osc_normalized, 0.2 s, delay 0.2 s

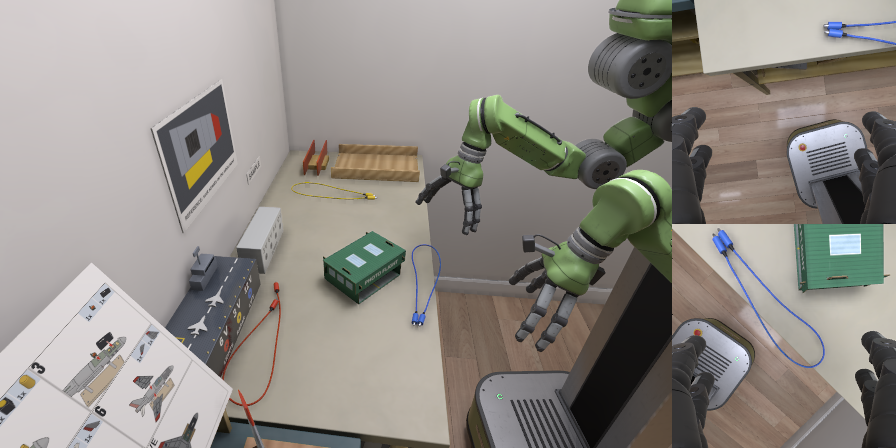R 415 -177 187, 26 8 -96, 61 -78 10, 126, tips 18 -74 147, 18 74 147, -18 74 147, -18 -74 147. L 344 151 188, 35 -6 -94, -29 -96 -5, 126, tips 18 74 147, 18 -74 147, -18 -74 147, -18 74 147. Base. Camera 684 652 732, 1 -82 -57, -100 1 -3

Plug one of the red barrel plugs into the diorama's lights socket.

[0.000, 0.000, 0.000, 0.000, 0.000, 0.000, -1.00, 0.000, 0.000, 0.000, 0.000, 0.000, 0.000, 0.000, 0.000, 0.000, 0.000, 0.000, 0.000, 0.000, 0.000, 0.000, 0.000, 0.000, 0.000, -1.00, 0.000, 0.000, 0.000, 0.000, 0.000, 0.000, 0.000, 0.000, 0.000, 0.000, 0.000, 0.000, 0.320, 0.075, 0.044]
